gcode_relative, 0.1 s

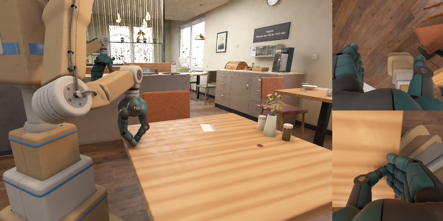R 173 -328 29, -1 0 -100, -70 71 1, 0, tips 0 -13 180, 43 7 184, 14 7 184, -14 7 184, -43 7 184. L 653 242 218, 0 0 -100, 0 -100 0, 156, tips 0 97 180, 43 -93 183, 14 -93 183, -14 -93 183, -43 -93 183. Camera -440 -766 347, 88 40 -26, 42 -91 0

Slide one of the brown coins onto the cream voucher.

T1 G91 G1 X12.9 Y-9.6 Z-0.1 A0.0 B-0.1 C-0.4 S0.2
T1 M100 (thumb) 0.0 -4.0 2.0
T1 M100 (index) 0.0 2.4 1.0
T1 M100 (middle) 0.0 2.5 1.1
T1 M100 (ring) 0.0 2.5 1.1
T1 M100 (little) 0.0 2.4 1.0
